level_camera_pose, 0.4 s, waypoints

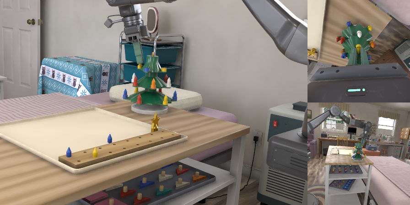R -37 183 1463, 25 97 -3, 14 0 99, 10. Base. Camera 1158, 1 22 97, 100 -6 0
R491546616525597497514500599010 B500500500

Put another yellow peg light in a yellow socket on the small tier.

R491546616525597497514500599022
